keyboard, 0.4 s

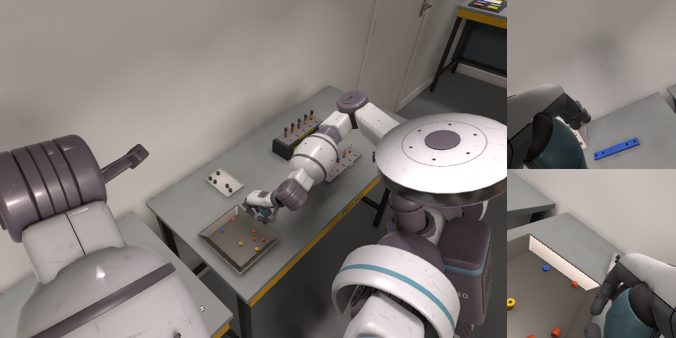R -9 1081 845, -7 100 6, -76 -9 65, 4, tips 24 41 134, 26 76 136, 9 54 92. L -280 455 304, 0 100 0, 83 0 -56, 119, tips 21 14 152, 30 -130 154, 6 -130 154. Base. Camera 1130, -1 70 72, 100 2 0

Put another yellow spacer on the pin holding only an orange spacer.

R> a46 f12 s70 q1
